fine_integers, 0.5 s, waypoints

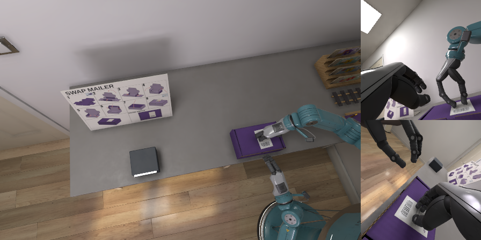R 621 -93 878, 1 0 -100, 58 81 1, 16, tips 14 33 123, 21 63 125, 4 64 125. L 560 5 935, 74 -52 -43, -53 -6 -85, 14, tips 15 -32 124, 21 -61 126, 4 -62 125. Base. Camera 718 377 1812, 25 -26 -93, -72 -69 0
62124,-9320,87805,9625,29841,59,1588,1415,3260,12314,2077,6286,12460,387,6410,12472,56044,479,93520,-14851,19028,-14634,1427,1520,-3200,12436,2060,-6098,12550,421,-6156,12493,0,0,0

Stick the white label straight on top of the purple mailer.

59427,-7579,87324,9628,29924,-11,1936,1522,3043,12387,2091,6412,12536,384,6485,12502,56088,470,93470,-14860,19031,-14629,1450,1571,-3209,12406,2057,-6040,12533,424,-6164,12491,-3,-2,-1
